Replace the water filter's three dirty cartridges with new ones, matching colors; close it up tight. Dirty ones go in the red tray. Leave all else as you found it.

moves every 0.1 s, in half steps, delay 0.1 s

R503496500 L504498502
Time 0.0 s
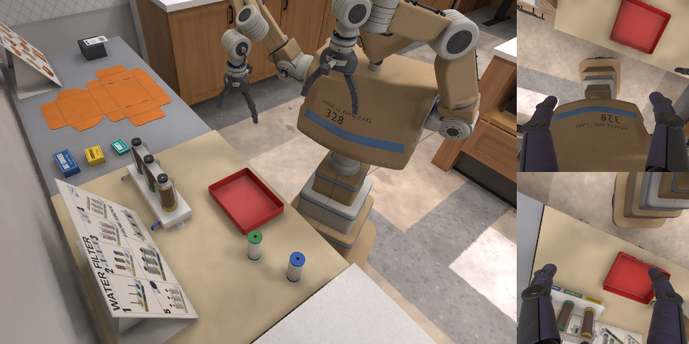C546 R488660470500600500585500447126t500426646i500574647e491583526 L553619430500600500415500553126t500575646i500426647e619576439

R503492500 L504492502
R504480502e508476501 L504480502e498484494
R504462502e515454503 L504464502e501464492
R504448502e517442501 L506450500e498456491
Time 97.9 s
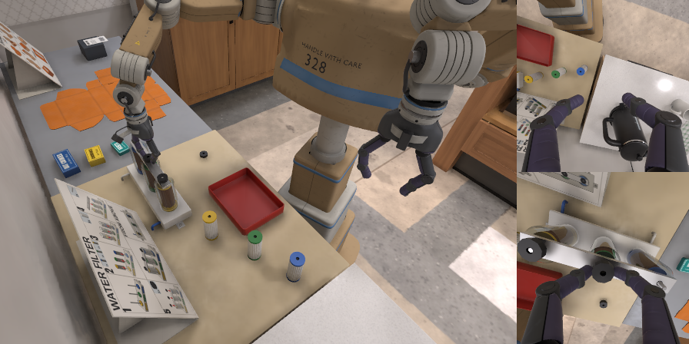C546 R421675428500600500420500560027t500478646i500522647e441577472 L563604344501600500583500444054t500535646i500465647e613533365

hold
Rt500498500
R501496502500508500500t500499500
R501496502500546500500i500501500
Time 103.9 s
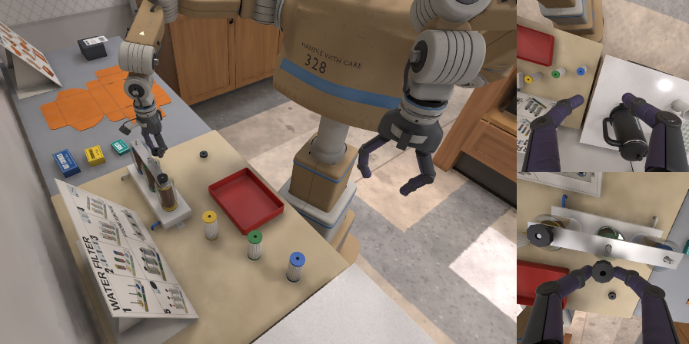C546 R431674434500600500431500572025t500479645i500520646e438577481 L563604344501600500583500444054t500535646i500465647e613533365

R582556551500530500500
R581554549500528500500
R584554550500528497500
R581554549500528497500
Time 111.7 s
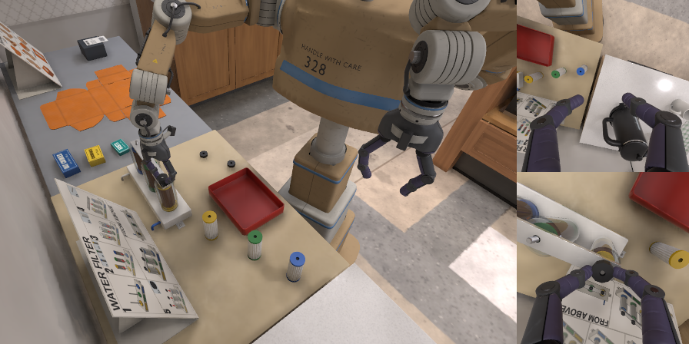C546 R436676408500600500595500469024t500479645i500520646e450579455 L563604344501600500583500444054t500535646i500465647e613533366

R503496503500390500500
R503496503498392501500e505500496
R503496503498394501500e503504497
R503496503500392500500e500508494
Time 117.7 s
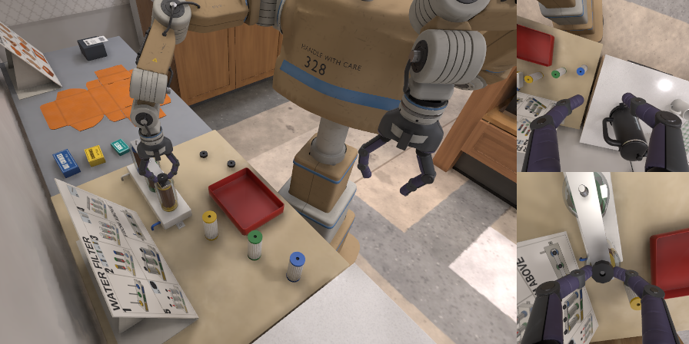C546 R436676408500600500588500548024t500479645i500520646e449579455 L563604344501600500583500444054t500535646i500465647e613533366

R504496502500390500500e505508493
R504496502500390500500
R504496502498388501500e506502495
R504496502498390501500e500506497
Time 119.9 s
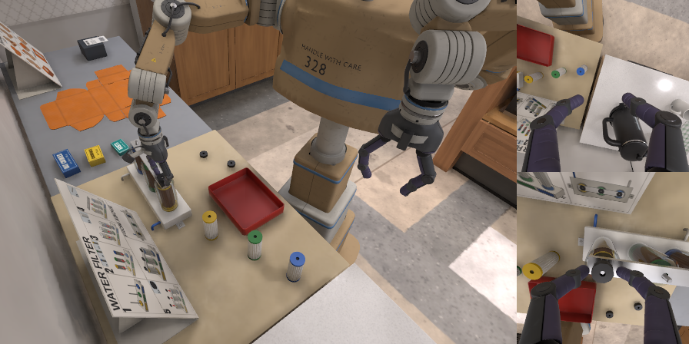C546 R435676408501600500439500579037t500473646i500527646e449580455 L563604344501600500583500444054t500535646i500465647e613533366

R503496503500610500500
R504496505500610500500
R503498503501610502500
R503498503501608502500e507508489
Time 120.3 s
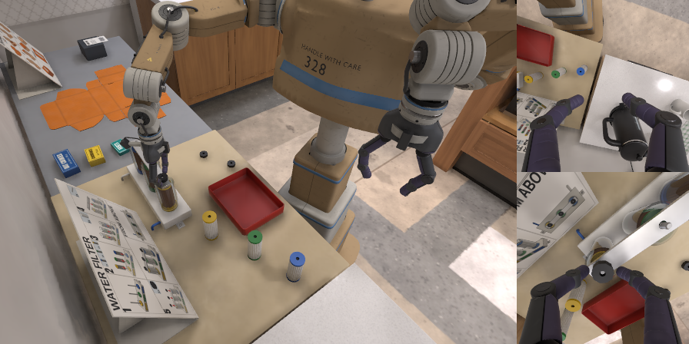C546 R435676408500600500527500596037t500473646i500527646e448585457 L563604344501600500583500444054t500535646i500465647e613533366

R504498502500608500500e506498492
R504496502500606500500
R504496502500608500500e506502492
R503498503500612500500
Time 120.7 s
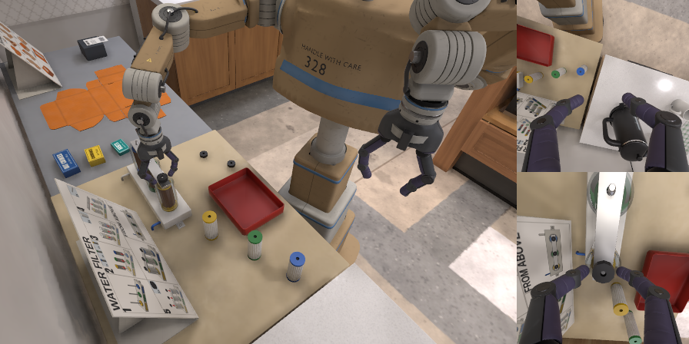C546 R436676408500600500589500546037t500473646i500527646e448585457 L563604344501600500583500444054t500535646i500465647e613533366

R503496503500608500500e506502495
R503496503500608500500e506496492
R503496503500608500500e506496492
R504496502500610500500
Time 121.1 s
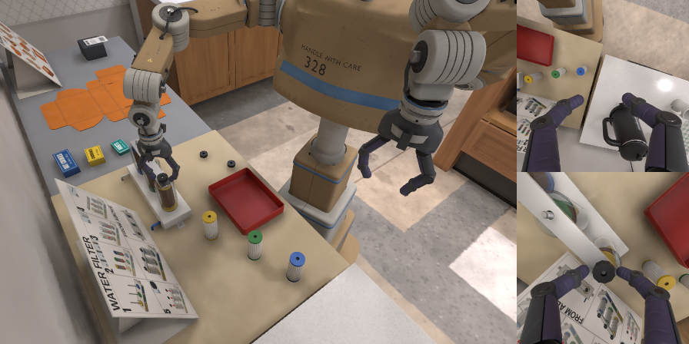C546 R435676408500600500594500466037t500473646i500527646e449585456 L563604344501600500583500444054t500535646i500465647e613533366

R504498502500610500500e506506492
R503498503500610500500e505500493
R503496503500608500500e506500495
R503496503500610500500e505504493
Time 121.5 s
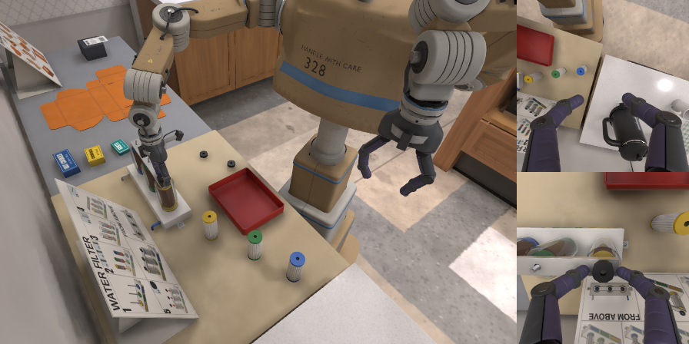C546 R435676408500600500539500408037t500473646i500527646e449585456 L563604344501600500583500444054t500535646i500465647e613534366

R503496503500610500500t500504500i500495500e503500495 Le495498497
R504498505500610500500
R503496503500600500500t500504500e505502493
R503498503500560500500t500504500i500495500
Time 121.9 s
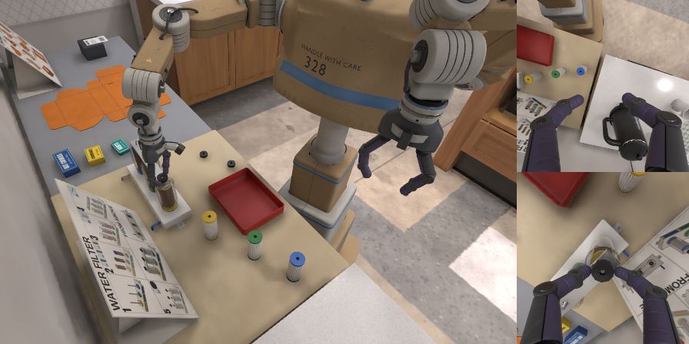C546 R436676408500600501469501405030t500476646i500523647e449586456 L563604344501600500583500444054t500535646i500465647e613533366

R503496503498512501500t500502500i500495499
R503496503498456501500t500508498i500487496
R504496502500412500500t500513495i500480492
R504496502500392500500t500514495i500479492
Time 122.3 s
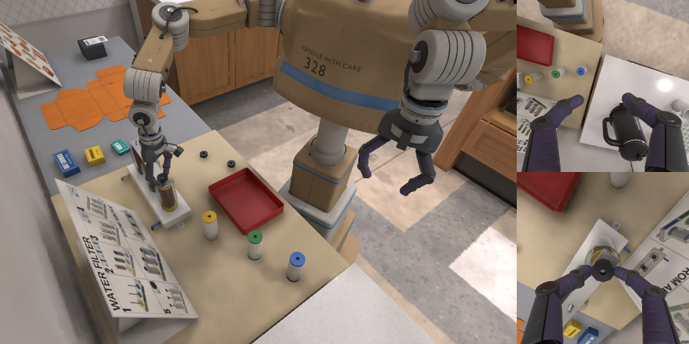C546 R435676408500600500475500403027t500478646i500522647e448585457 L563604344501600500583500444054t500535646i500465647e613534366

R504496502500390500500t500514494i500477490
R505496503500390500500i500477491
R505496503500390500500
R504494505500392500500t500513495
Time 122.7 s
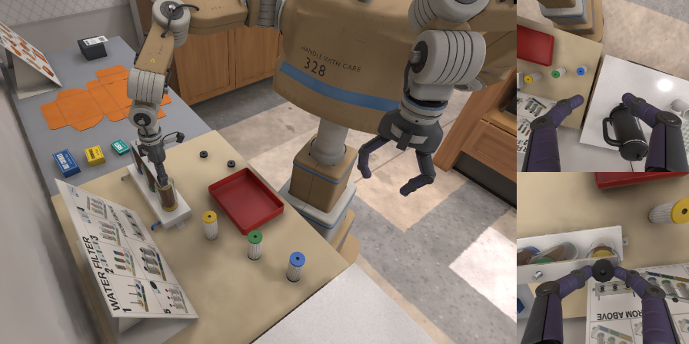C546 R435676408500600500555500417025t500479645i500521646e449582456 L563604344501600500583500444054t500535646i500465647e613534366

R504494505501390502500
R504496505501388502500e507500489
R502496506500392500500
R502496506500388500500e500504494
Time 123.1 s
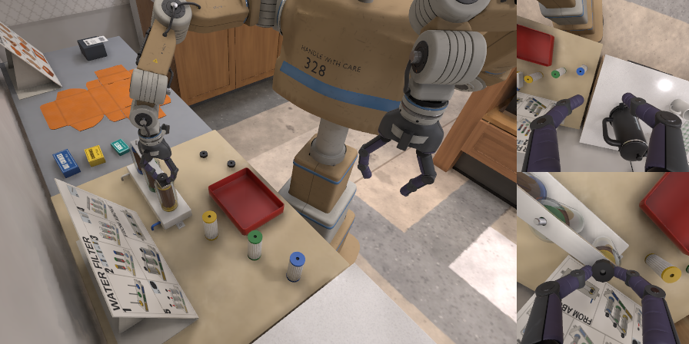C546 R436676408500600500599500484025t500479645i500521646e450579455 L563604344501600500583500444054t500535646i500465647e613533366

R502494506500390503500
R501496507501388502500e502506493
R500496506500392500500
R500496506500390500500e500504494
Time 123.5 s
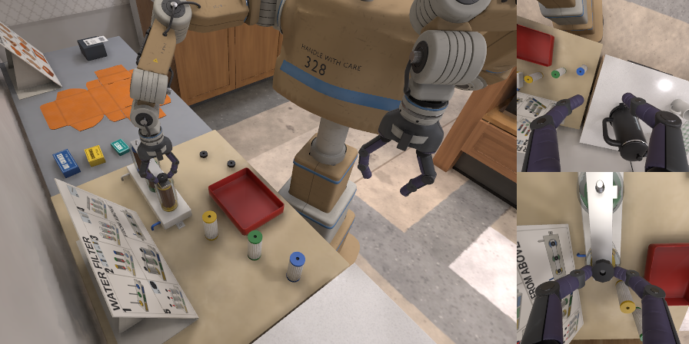C546 R436676408500600500578500563025t500479645i500521646e449579455 L563604344500600500583500444054t500535646i500465647e613533366

R500496506500390503500e502506496
R498496504498390501500e505506496
R498496504500390500500e502504493
R498496504498388501500e505504493
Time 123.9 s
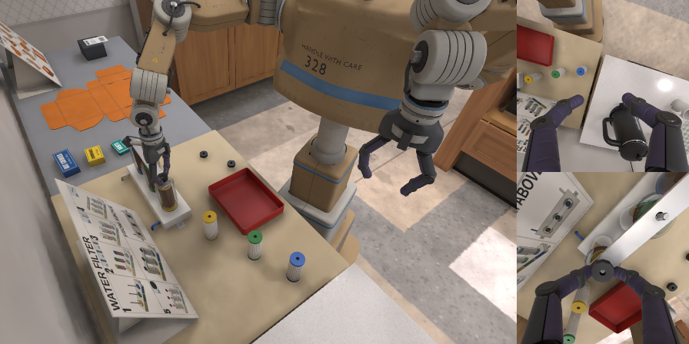C546 R436676408501600500496500600025t500479645i500521646e449579455 L563604344500600500583500444054t500535646i500465647e613533366

R498494501498390501500e503502495 Le493504498
R498496501498392501500e506504495
R500494503498398501500t500511496i500483494
R500494500498434501500t500504499i500494498
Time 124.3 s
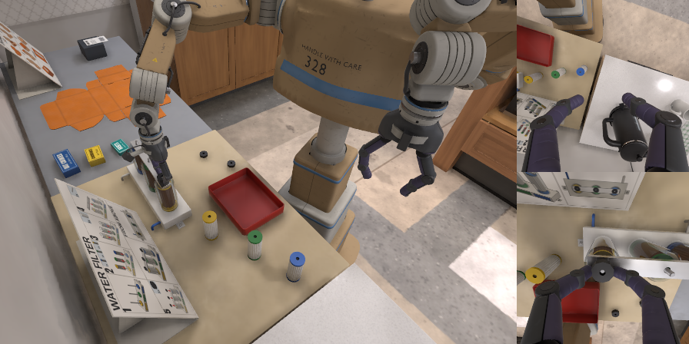C546 R436676409501600500431500572025t500479645i500520646e449579456 L563604344501600500583500444054t500535646i500465647e613533365

R500496500500476500500t500499500i500501500
Rt500497500i500503500
Rt500496500i500504500
hold
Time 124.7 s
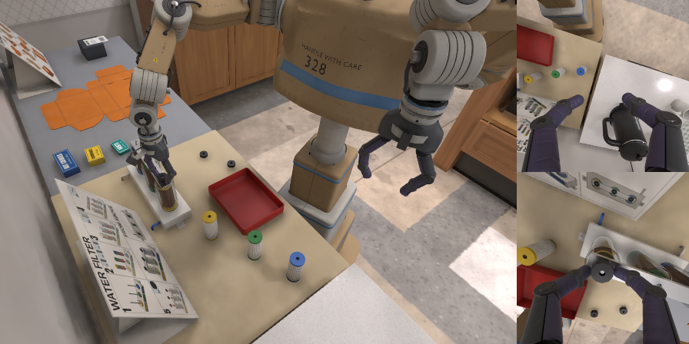C546 R435676408501600500418501557030t500476646i500523646e450578455 L563604344501600500583500444054t500535646i500465647e613533366

Rt500499500i500503500
R503496503498508501500t500499500
R503496503500546500500i500502500
R504496505500588500500
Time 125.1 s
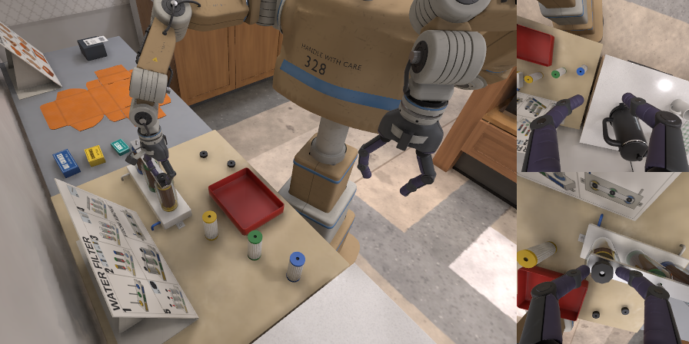C546 R435675408500600499422501563036t500473646i500526646e449578455 L563604344501600500583500444054t500535646i500465647e613533366

R504498505500608500500
R503498503500608500500
R504498502502612499500
R504496502502612499500
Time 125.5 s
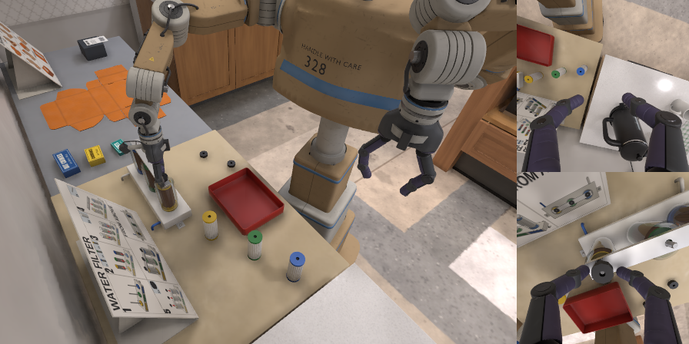C546 R435676408500600500501500600037t500473646i500527646e448583457 L563604344501600500583500444054t500535646i500465647e613533366

R503496503500610500500
R503498503501610502500e508508494
R503498503500608500500e504500489
R504496502500610500500e506498492
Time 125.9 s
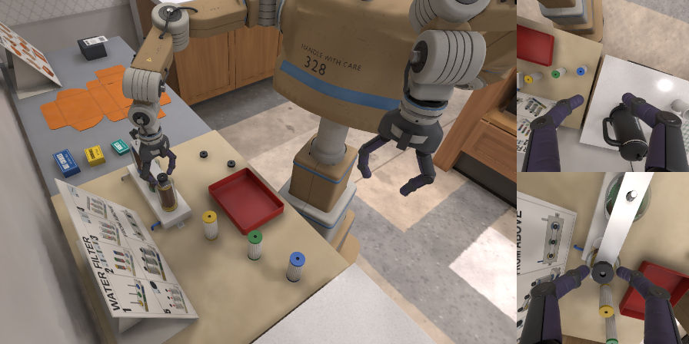C546 R435676408500600500575500566037t500473646i500527646e448585457 L563604344501600500583500444054t500535646i500465647e613533366

R504496502500610500500
R504496502500610500500e506504495
R503498503500612500500e505498490
R503498503500612500500e505494488
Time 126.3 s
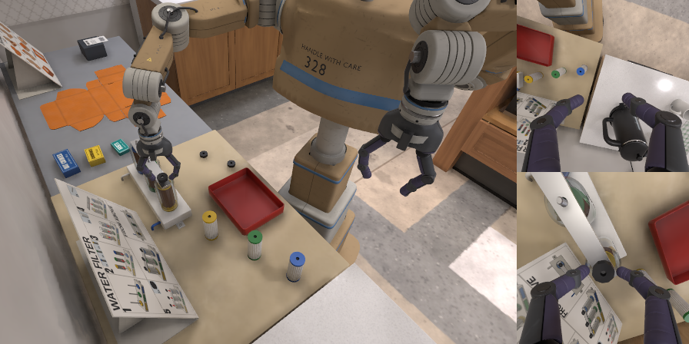C546 R436676408500600500600500500037t500473646i500527646e448585457 L563604344501600500583500444054t500535646i500465647e613533366

R503496503500610500500
R503496503500612500500e505508493
R503496503500610500500e505502490
R503496503500610500500e506498492
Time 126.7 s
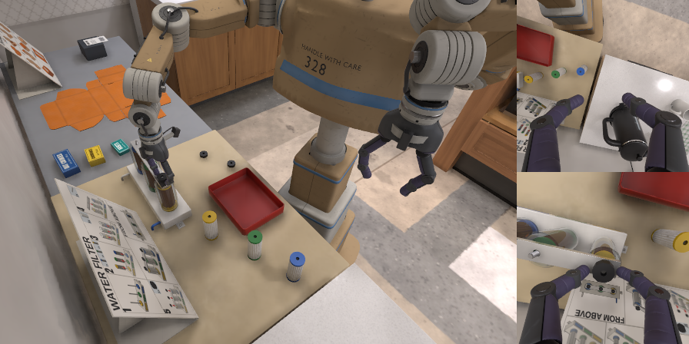C546 R435676408500600500559501419037t500473646i500527646e449585456 L563604344501600500583500444054t500535646i500465647e613533366

R503496503499612498500e502500493
R504498502499610498500t500504500i500496500
R503498503500612500500e506504495
R503498503500604500500t500504500i500496500
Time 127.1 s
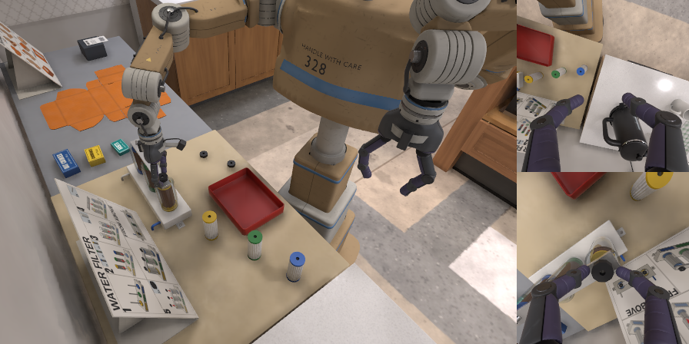C546 R435676408500600500479500402032t500476646i500525646e449585457 L563604344501600500583500444054t500535646i500465647e613533366

R503496503500562500500t500504500i500496500
R504496505500512500500t500501500i500496500
R504496502500456500500t500501500i500498500
R504496502500412500500t500507498i500489497
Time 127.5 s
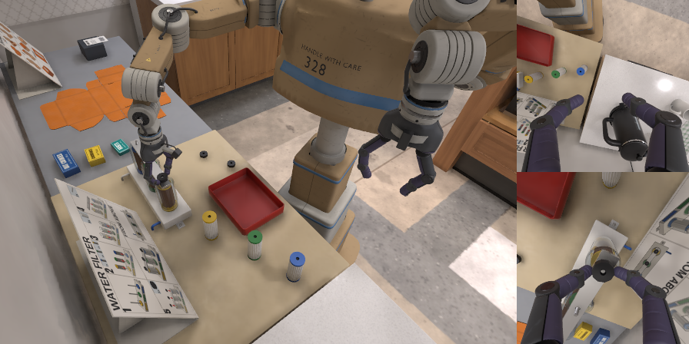C546 R435676408500600500459500409028t500478646i500522647e448586457 L563604344501600500583500444054t500535646i500465647e613533366

R503496503500394500500t500513495i500481492
R503496503498390501500t500515494i500478491
R503496503498390501500t500516494i500477490
R503496503500390500500i500477491e510480487
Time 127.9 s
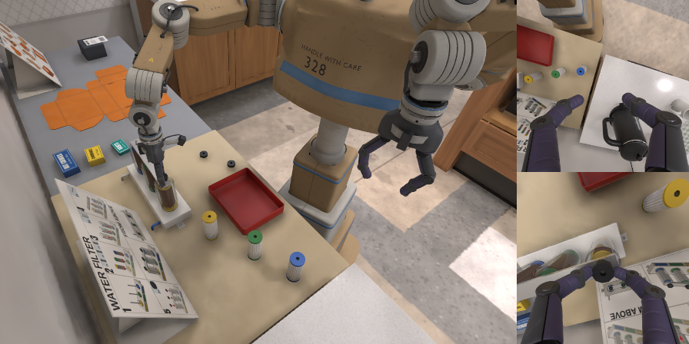C546 R435676408500600500537500407024t500480645i500520646e448583456 L563604344501600500583500444054t500535646i500465647e613533366

R503496503501392502500
R503496503501392502500e507494489
R503496503500390500500e505504493
R503496503500388500500
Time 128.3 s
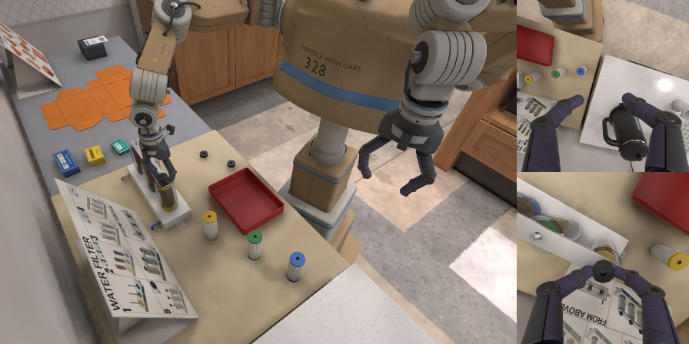C546 R435676408500600500593500464024t500480645i500520646e449579455 L563604344501600500583500444054t500535646i500465647e613534366

R503496503500390500500e504502492
R504496505498388501500e500508500
R504496505498390501500
R503496503500388500500e505498490
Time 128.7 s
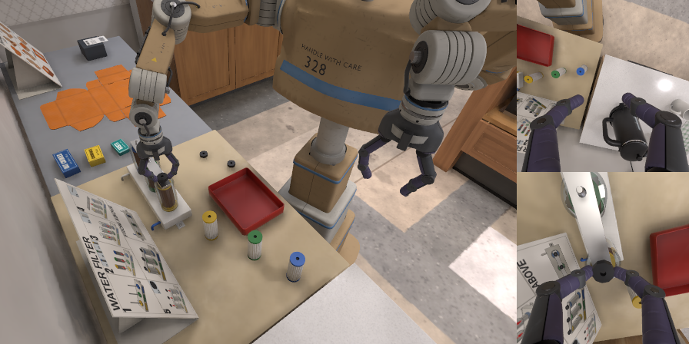C546 R436676408500600500584500554024t500480645i500520646e449579456 L563604344501600500583500444054t500535646i500465647e613533366

R503496503501390502500e505504490
R501496504501388502500e504506492
R501496504500390500500
R501496504500390500500e505502493
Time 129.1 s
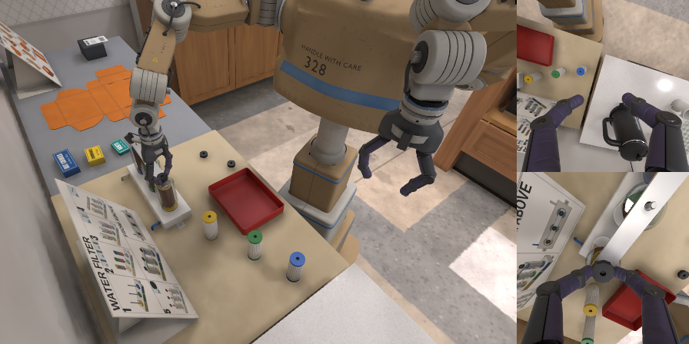C546 R436675408500600500517500599024t500480645i500520646e450579455 L563604344501600500583500444054t500535646i500465647e613533366

R501496504498390501500e502508499
R501496504500388500500e500504494
R501496504500390500500e503508495
R501496502500398500500t500512496i500483494
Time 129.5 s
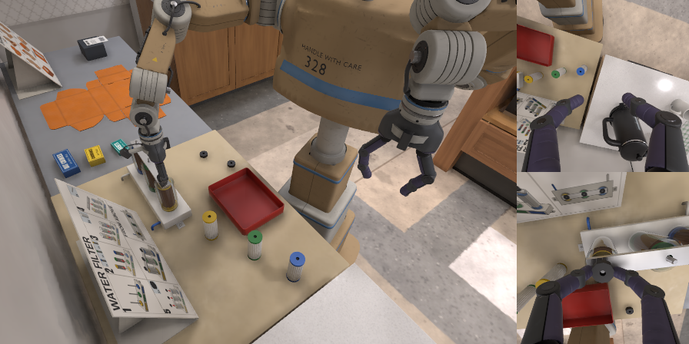C546 R436675408500600500447500585024t500479645i500520646e449579455 L563604344500600500583500444054t500535646i500465647e613533366

R501496502500436500500t500504499i500494498
R503496503498476501500t500499500i500501500
Rt500497500i500503500
Rt500496500i500504500
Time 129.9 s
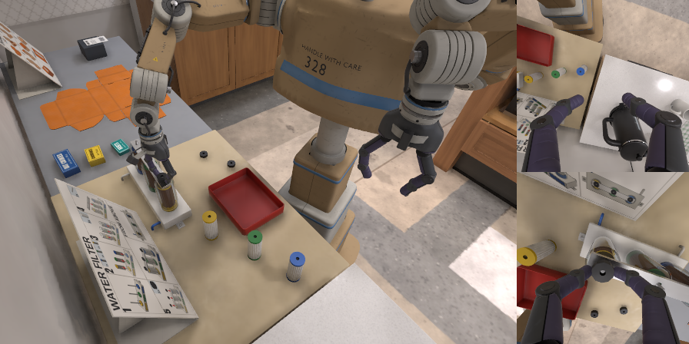C546 R436675408500600500418500557027t500478646i500522646e449578455 L563604344500600500583500444054t500535646i500465647e613533366

hold
Ri500503500
R501496502500508500500t500498500i500502500
R501496502500544500500i500502500
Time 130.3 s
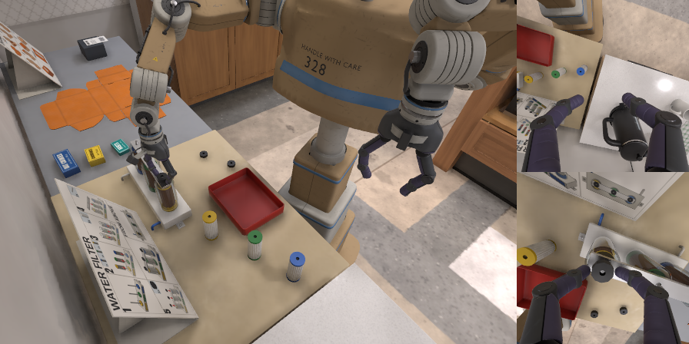C546 R435675408500600500419500559035t500474646i500525646e449578456 L563604344501600500583500444054t500535646i500465647e613533366

R504498502500584500500
R503498503500604500500
R503496503500606500500
R503498503500608500500
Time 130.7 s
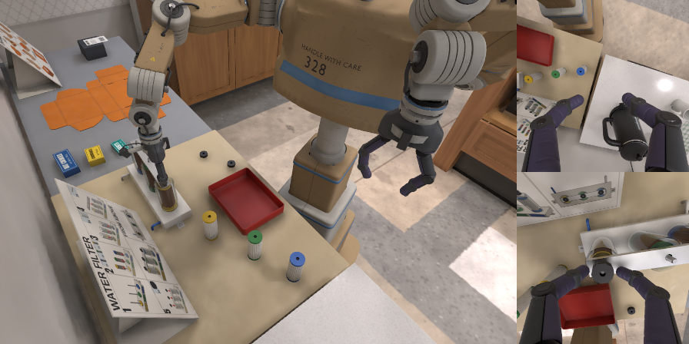C546 R435675408500600500468500595037t500473646i500527646e449581456 L563604344501600500583500444054t500535646i500465647e613533366

R503498503500608500500
R503496503500610500500e504510492
R503496503500606500500e505500490
R504496502500604500500
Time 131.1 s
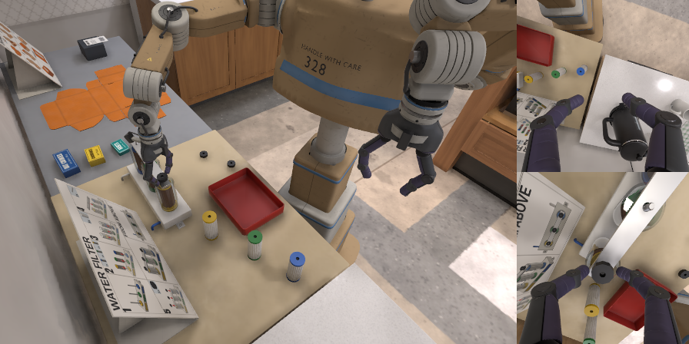C546 R435675408500600500554500584037t500473646i500527646e448584457 L563604344501600500583500444054t500535646i500465647e613533366

R505498503500608500500e504508492
R504498502500608500500e506502492
R503496503500606500500e505500490
R503496503500608500500e506500492
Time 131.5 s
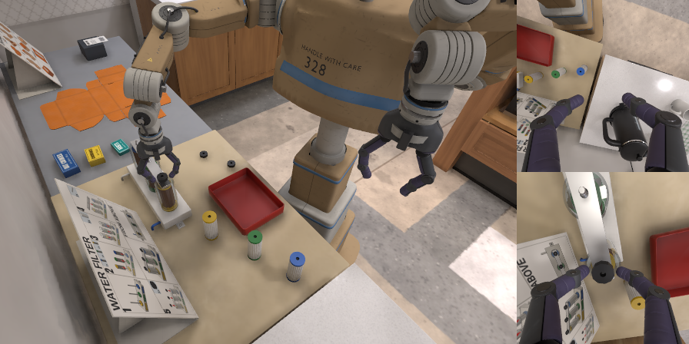C546 R436675408500600500596500527037t500473646i500527646e448585457 L563604344501600500583500444054t500535646i500465647e613533366

R503496503500606500500e506500492
R504496502500606500500e508502494
R504496502500606500500e508502494
R503498503500606500500e506502492
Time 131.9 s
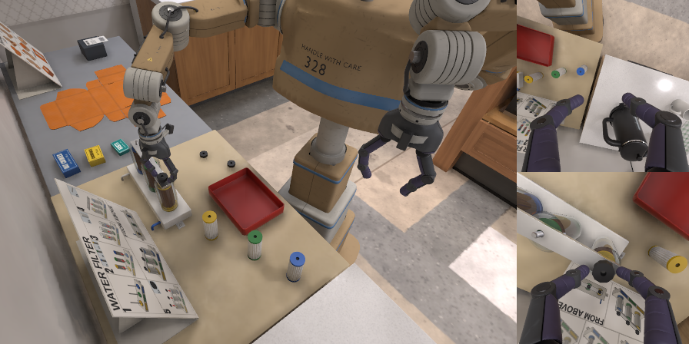C546 R436675408500600500586500449037t500473646i500527646e449584456 L563604344501600500583500444054t500535646i500465647e613533366

R503498503500608500500t500505500i500496500
R503496503500606500500e505504493
R503496503500598500500t500505500i500496500e505500493
R503496503498560501500t500504500i500496500
